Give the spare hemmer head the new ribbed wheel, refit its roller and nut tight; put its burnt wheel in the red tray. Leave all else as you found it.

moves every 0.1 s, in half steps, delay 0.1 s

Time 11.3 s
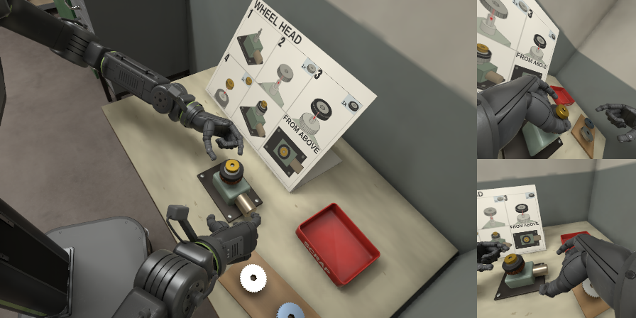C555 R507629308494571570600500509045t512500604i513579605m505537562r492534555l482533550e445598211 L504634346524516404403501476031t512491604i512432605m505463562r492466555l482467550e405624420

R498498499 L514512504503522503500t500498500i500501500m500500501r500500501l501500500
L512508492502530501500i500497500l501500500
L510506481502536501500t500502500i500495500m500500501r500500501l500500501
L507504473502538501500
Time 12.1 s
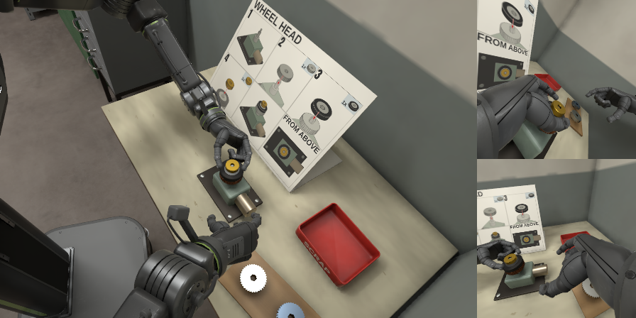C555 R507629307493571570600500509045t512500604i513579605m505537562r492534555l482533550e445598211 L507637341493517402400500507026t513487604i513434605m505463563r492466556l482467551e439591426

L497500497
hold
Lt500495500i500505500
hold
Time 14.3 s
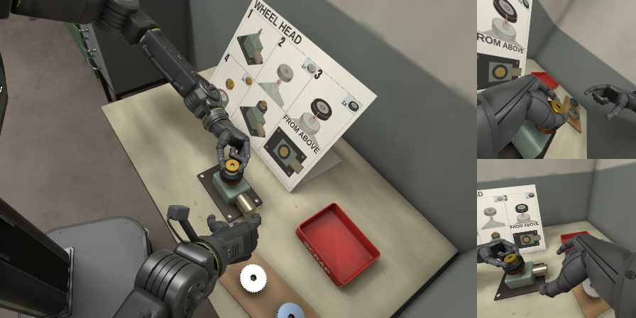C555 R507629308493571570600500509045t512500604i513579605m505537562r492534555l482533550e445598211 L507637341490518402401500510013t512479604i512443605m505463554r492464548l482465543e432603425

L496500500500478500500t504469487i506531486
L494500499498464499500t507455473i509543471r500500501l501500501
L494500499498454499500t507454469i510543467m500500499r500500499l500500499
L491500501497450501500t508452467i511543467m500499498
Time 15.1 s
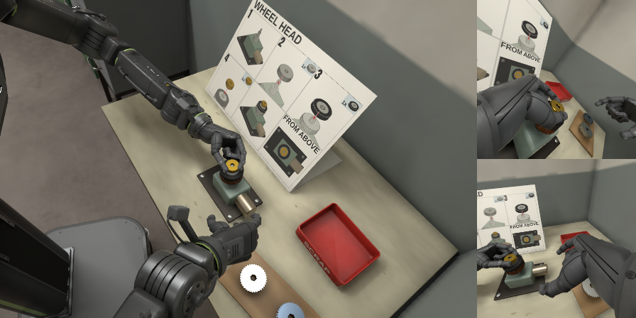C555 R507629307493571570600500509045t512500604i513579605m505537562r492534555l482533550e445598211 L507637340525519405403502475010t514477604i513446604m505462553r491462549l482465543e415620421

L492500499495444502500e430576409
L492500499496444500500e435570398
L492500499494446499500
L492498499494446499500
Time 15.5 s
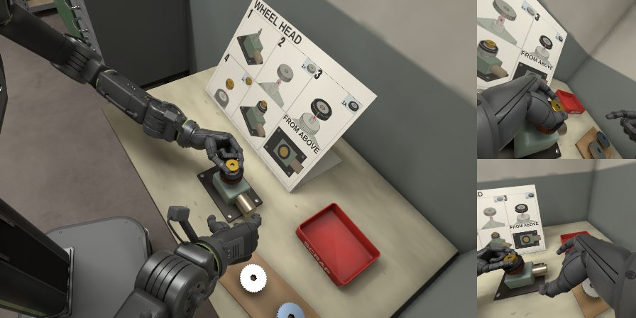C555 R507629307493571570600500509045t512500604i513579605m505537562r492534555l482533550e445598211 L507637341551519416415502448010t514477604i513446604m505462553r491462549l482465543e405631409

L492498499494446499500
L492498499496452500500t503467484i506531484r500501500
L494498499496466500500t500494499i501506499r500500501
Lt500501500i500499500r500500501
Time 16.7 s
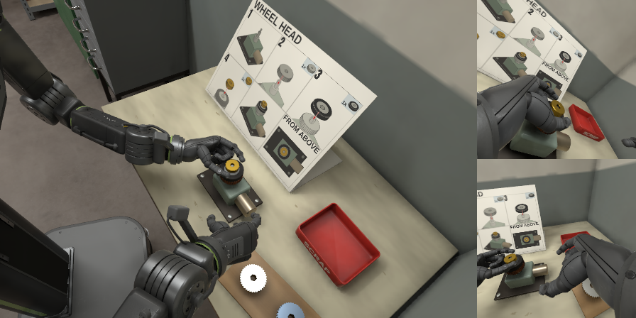C555 R507629307493571570600500509045t512500604i513579605m505537562r492534555l482533550e445598211 L507637341578518440439500421027t514488604i513433605m505463557r491464552l482466545e394641385

L500498500516508509500t500482497i501516498m500501502r500501501l501500502
L500496500528516516500t502467490i503530491m500500499r500500498l501500499
L502494501537520520500t500503501i500498501m500500501r500500501l500500501
L499494502539522521500t499508501i500492501
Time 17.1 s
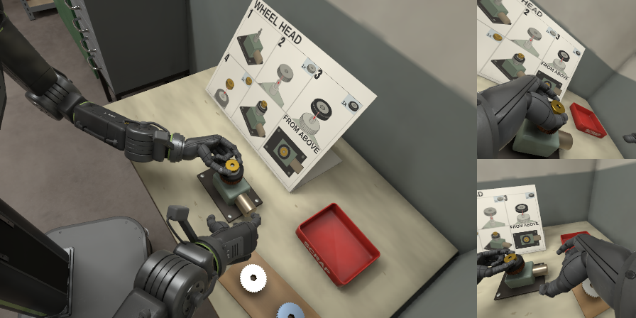C555 R507629307493571570600500509045t512500604i513579605m505537562r492534555l482533550e445598211 L507637341575524439436503423012t513478603i513443604m505464560r491466554l482467549e397640390

L498494504541524522500t499509501i500491501
L499494502541524522500t499505500i500496500e563460566
L499492502541524522500t500501500i500500501
L499494502540524524500t500499500i500501500
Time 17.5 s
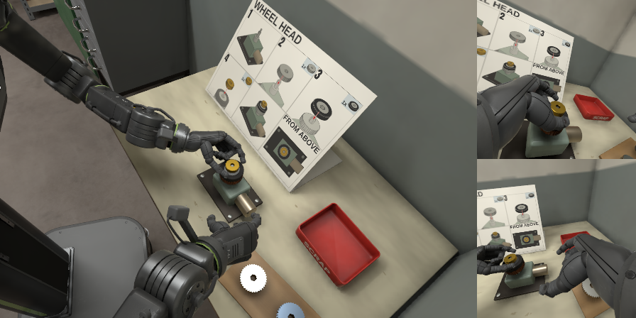C555 R507629307493571570600500509045t512500604i513579605m505537562r492534555l482533550e445598211 L507637341563546438426511433024t512486604i513435605m505464562r491466556l482467550e406635401

L499494502540524524500
L500492500540524524500
L500492500543524523500
L500494500541524522500t500498500
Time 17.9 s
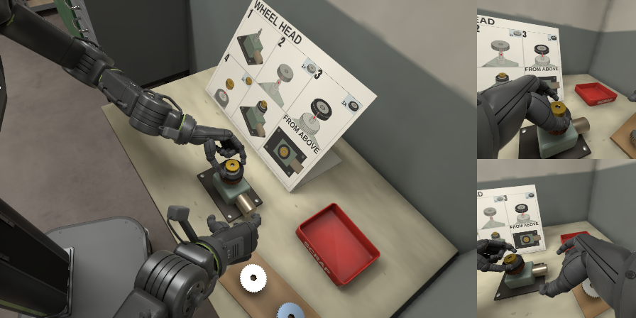C555 R507629307493571570600500509045t512500604i513579605m505537562r492534555l482533550e445598211 L507637341548567444417515446024t513486605i513436605m505464562r491466556l482467550e416628408

L500494500541522522500
L500494500541522522500e561454509
L501494498541522522500t499497500
L501494498540522524500
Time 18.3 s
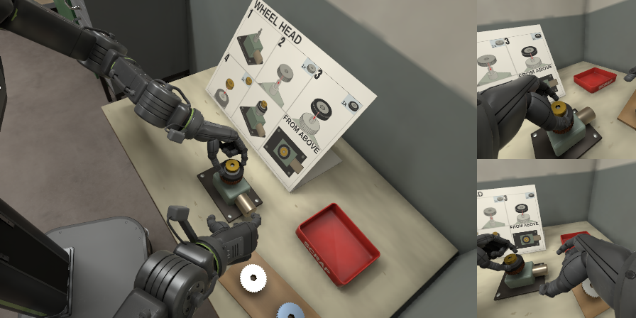C555 R507629307493571570600500509045t512500604i513579605m505537562r492534555l482533550e445598211 L507637341533584456409515461024t514486605i513436605m505464562r491466556l482467550e425622410

L501494498540524524500
L502494496540524524500e568436499
L500494496541524522500t498496499e585398510
L501496498541522522500e592370513
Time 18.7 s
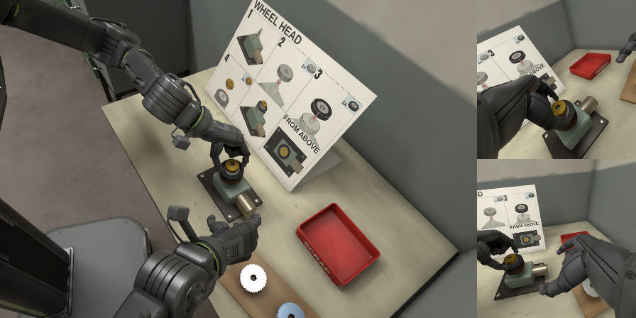C555 R507629307493571570600500509045t512500604i513579605m505537562r492534555l482533550e445598211 L507637341517595474403510476023t513486605i513436605m505464562r491466556l482467550e435614409

L500496500541522522500t499498499e588362503
L501496503538534518500t501499500i500502500e571364502
L501496503526564511500t501501500i500501500e538384523
L498496504513594506500i500501500
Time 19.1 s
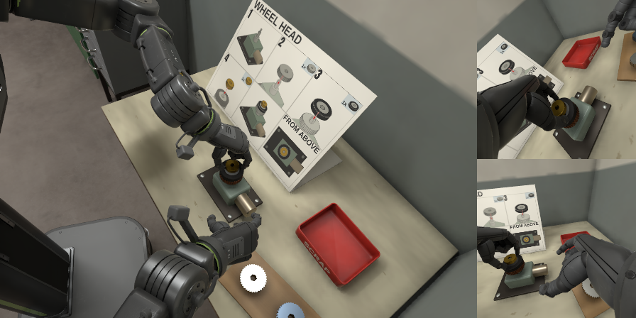C555 R507629307493571570600500509045t512500604i513579605m505537562r492534555l482533550e445598211 L507637341503600495400503492020t512483604i513436605m505464562r491466556l482467550e449594411

L496498505503616503500
L496498505499624502500
L498496504498628499500
L502494501496628498500
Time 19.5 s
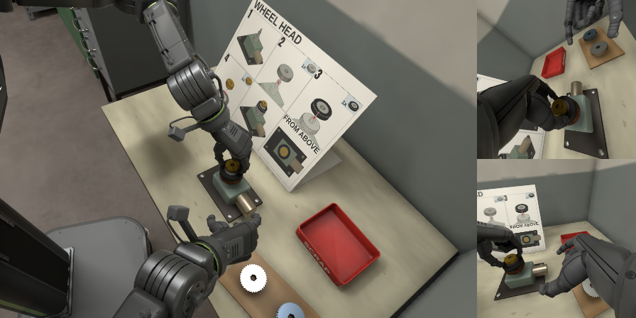C555 R507629308493571570600500509045t512500604i513579605m505537562r492534555l482533550e445598211 L506637341498600502412498548020t513483604i513437605m505464562r491466556l482467550e449582417

L503494499494628498500
L503494499494628499500
L499496497494628499500
L497496497494628499500e540522421
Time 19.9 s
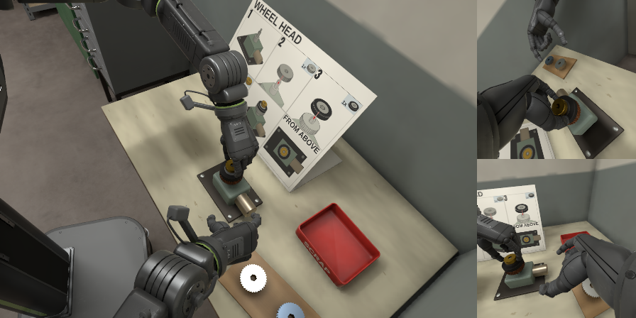C555 R507629307493571570600500509045t512500604i513579605m505537562r492534555l482533550e445598211 L507637342499600503465497594020t512483604i513437605m505464562r491466556l482467550e450580416

L495498496496630500500e551494402
L497498497496614500500e549474401
L496496498497578501500
hold
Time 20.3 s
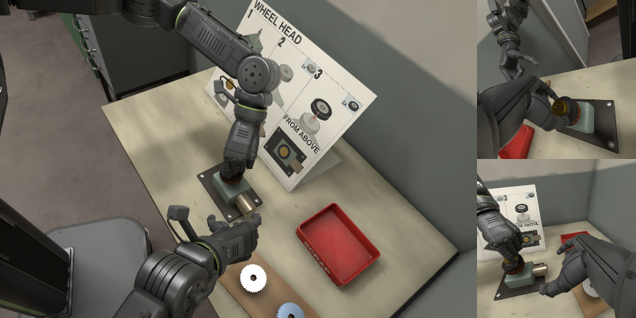C555 R507629307493571570600500509045t512500604i513579605m505537562r492534555l482533550e445598211 L507637341500600501534499594020t512483604i513437605m505464562r491466556l482467550e457581403

hold
L497498503
hold
Li500501500
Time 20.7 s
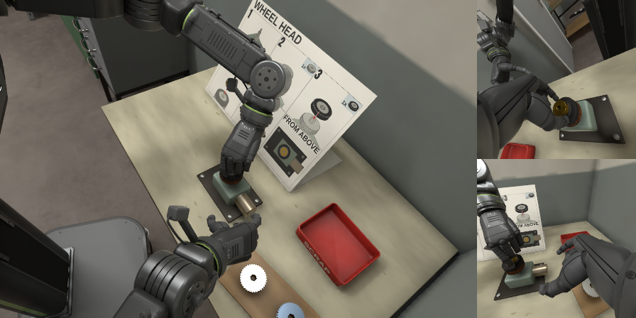C555 R507629307493571570600500509045t512500604i513579605m505537562r492534555l482533550e445598211 L506636341500600500550500587020t512483604i513437605m505464562r491466556l482467550e459579398

Lt500496500i500505500
hold
Li500505500
Li500502500
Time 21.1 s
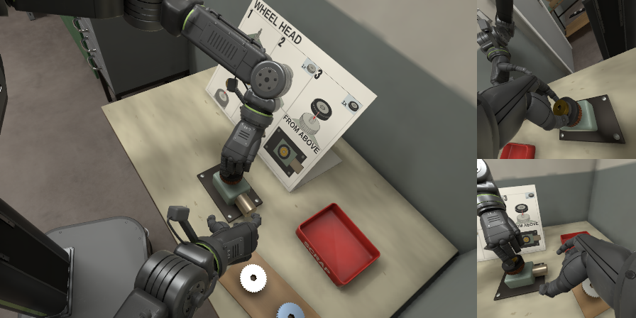C555 R507629307493571570600500509045t512500604i513579605m505537562r492534555l482533550e445598211 L507636341500600500550500587017t513482604i513441605m505464562r491466556l482467550e459579398

Lt501491499i501509498m500500498r500500498l500500498
Lt501485496i502515495m500500497l501500498
Lt501483496i502516495r500500497l501500498
Lt502482495i503517495m500500497l501500498
L497498501500496500500r500500498e499492502
L497498501500486500500m500500497r500500498l500500498e498490510
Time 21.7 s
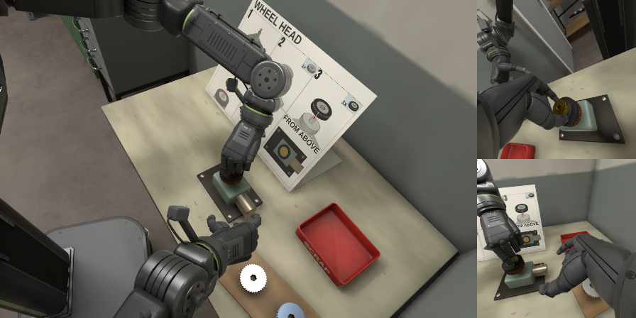C555 R507629307493571570600500509045t512500604i513579605m505537562r492534555l482533550e445598211 L507636341500600500550500587014t512480604i513443605m506463558r491466552l483467547e459579398

L497500501501452498500r500500498l500500498
L497498503501410498500e471480579
L497498503501376498500i501516495m500500498r500500498l500499498
L497498503498360499500e467436582
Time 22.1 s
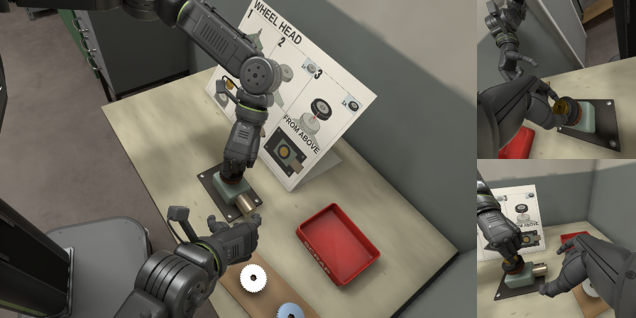C555 R507629307493571570600500509045t512500604i513579605m505537562r492534555l482533550e445598211 L507636341500600502521498598014t512480604i514443605m506464556r492466550l482467545e458577404

L497498501496366498500
L497498503494382498500t503483495m500499498r500499498l500499499
L495498502494396499500e494430508
L493500501496394500500e493488510
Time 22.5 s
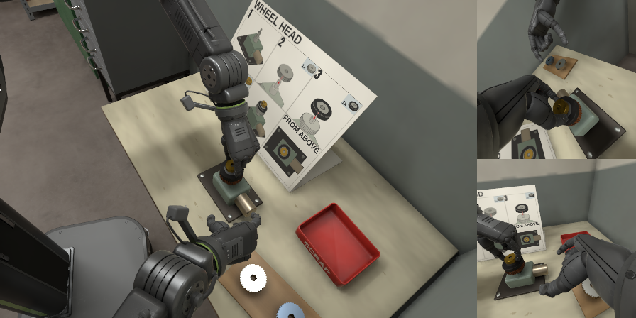C555 R507629307493571570600500509045t512500604i513579605m505537562r492534555l482533550e445598211 L507636341500600503451498587014t513479604i513443605m506463553r492466548l482466544e454564414

L494500499496380498500
L497498501497364497500
L500496500498354495500t505485497r500499499
L500496500500350496500e538518427
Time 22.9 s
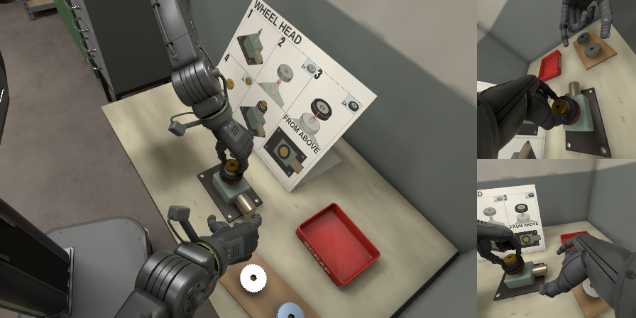C555 R507629307493571570600500509045t512500604i513579605m505537562r492534555l482533550e445598211 L506637341498600501408498538013t511478603i513441605m506462553r492465548l482465543e453565415

L498498499502350496500e551476391
L498498499503350497500i502519494r500499500e552434359
L498498499503350497500t503485496i502518495e543410333
L497496501503382497500t502493498i501509498e526422357
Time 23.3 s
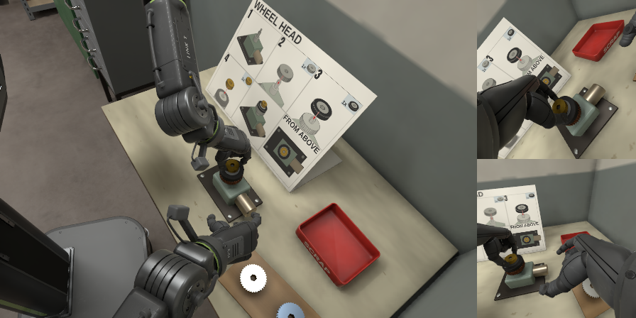C555 R507629308493571570600500509045t512500604i513579605m505537562r492534555l482533550e445598211 L507636341499600498410498457014t513478604i512442605m506462553r492464547l482465543e460564401

L497496501505432498500t500501500i501500500r500501500
L497496501503504499500i501499500e500480485
L497498503502568501500t501501500i501498500e490482544
L497498503500614500500t501502500i500498500e482488584
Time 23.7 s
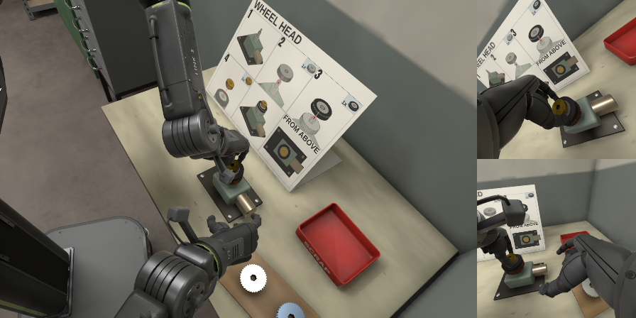C555 R507629307493571570600500509045t512500604i513579605m505537562r492534555l482533550e445598211 L507636341500600500427500431017t512480604i513439605m506462553r492465547l482465543e463554384

L495500502500638500500t500502500i500498500e472516616
L495498502500646500500t500502500i500499500e461544636
L495498502500648500500t500502500m500500501r500500501l500500501
L497498503499636497500m500501505r500500503
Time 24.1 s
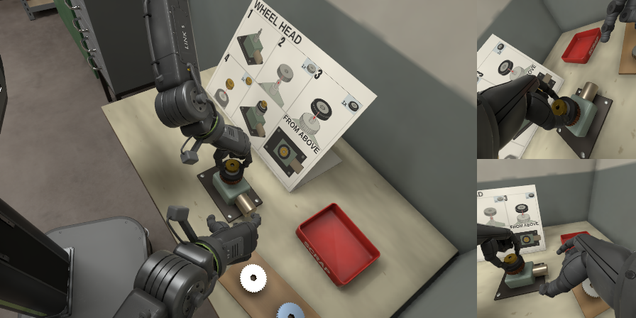C555 R507629307493571570600500509045t512500604i513579605m505537562r492534555l482533550e445598211 L506636341499600500400499499020t513483604i513438605m506462553r492465547l482465543e459555400

L498496504499616497500m500502506r500501503l500502504e477470538
L497496501498598499500i499500500m500501506r500501505l500501503
L499496502498586499500m500500504e501446478
L504494502496576498500r500500504l501500501e502480490
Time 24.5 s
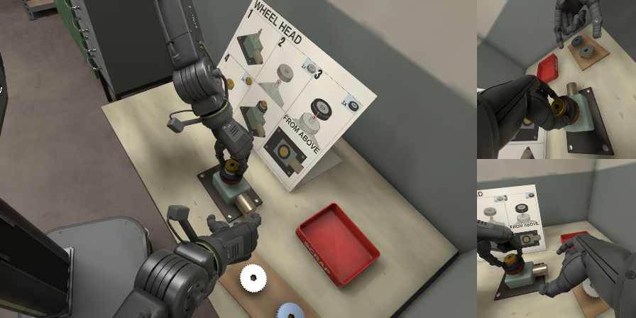C555 R507629307493571570600500509045t512500604i513579605m505537562r492534555l482533550e445598211 L506637341498600502420498560020t513484604i513437605m506464559r492466552l482467547e455553409

L506494501497568497500r500500502l500500501
L504494500497566497500m500500501l500500501e490590544
L499498502498566499500r500500501l500500501
L498498506497576501500l501501502
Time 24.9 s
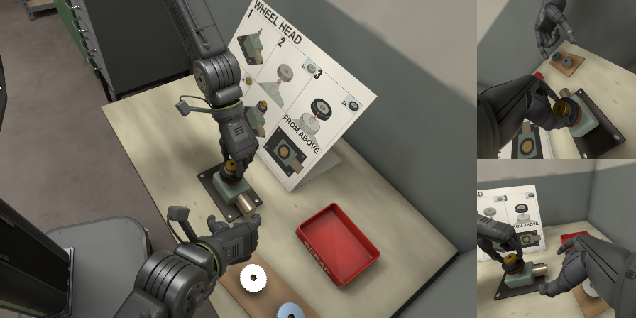C555 R507629307493571570600500509045t512500604i513579605m505537562r492534555l482533550e445598211 L507636341500600501449499586020t513484604i512438605m506464561r492466555l482467548e455554410

L496498505497600501500
L496498500497624501500t500496500i500505500m500499501
L496500500498640499500t500495500
L496498498496628500500t500495500i500505500e540542397
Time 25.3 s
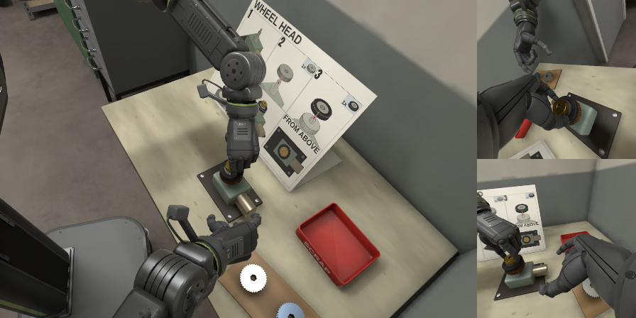C555 R507629308494571570600500509045t512500604i513579605m505537562r492534555l482533550e445598211 L507636342500600502503498600018t513482604i512439605m506464562r492466555l482468550e455572412

Lt500498499i501504499
L496496498498518499500t500492498i501510498m500500498r500500498l500499499
L496498500503448499500t500485496i502515496m500500497l500500498
L497498503503396499500t500482495i502515495r500500497e466470584
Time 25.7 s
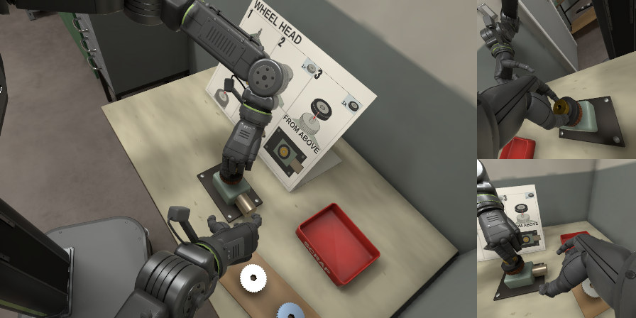C555 R507629307493571570600500509045t512500604i513579605m505537562r492534555l482533550e445598211 L507636341500600500541500591015t513481604i512442605m506463561r492466554l482467549e459577400

L497498503501368498500t501481495i502516495m500500497l501500498
L497496501499364497500t503482495r500500498l501500498e476410561
L497496501496382498500i503517495m500500497r500500498e490392524
L496496500494404498500r500500498l500500498
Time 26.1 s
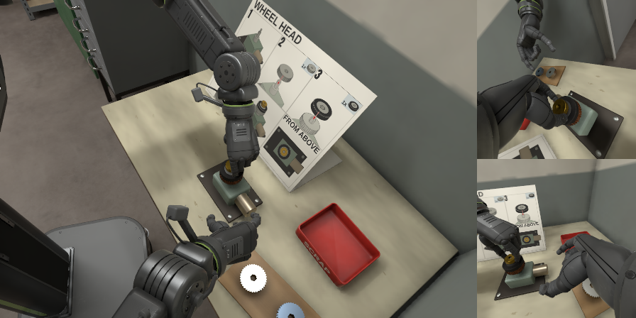C555 R507629307494571570600500509045t512500604i513579605m505537562r492534555l482533550e445598211 L507636341500600503473497596014t512479604i512442605m506463558r492466552l483467546e454570413

L496498500496418498500e509392465
L491498501497420501500m500500498r500500498l500500498e504446480
L492500499497408501500e499524508
L496498500498390499500
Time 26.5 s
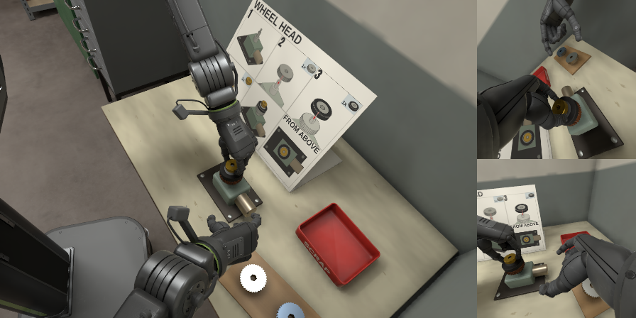C555 R507629307493571570600500509045t512500604i513579605m505537562r492534555l482533550e445598211 L506636341499600502431498573013t511479604i513442605m506463555r492466549l483467544e455553410

L499496502497372497500t507483496m500499498r499499499l500499499
L499496502498360495500e524552458
Re502500501 L500496500500352496500e537528424
L498498499501350498500e544490386
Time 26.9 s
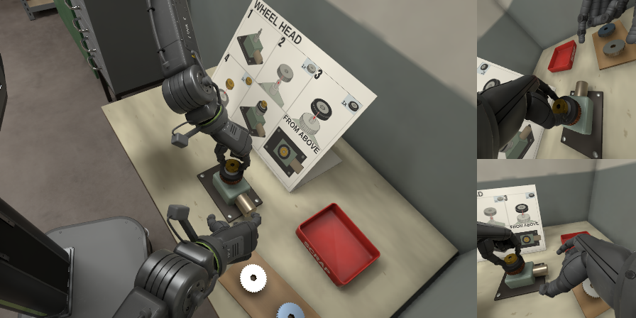C555 R507629308493571570600500509045t512500604i513579605m505537562r492534555l482533550e445597211 L506636341498600500401498512014t512478604i513441605m506462553r491466548l482466543e456562410

L498498499503350499500r500499499l500499500e543462364
L498496499503354499500e534436345
L498494499505392498500e519442373
L498496499503436497500
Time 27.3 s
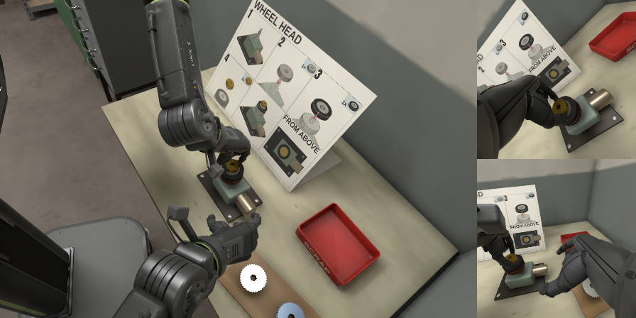C555 R507629307493571570600500509045t512500604i513579605m505537562r492534555l482533550e445598211 L507636341499600498423498436014t512479604i513442605m506462553r491465548l482465543e462558392

L497496501
hold
hold
Lt506482494r500499499
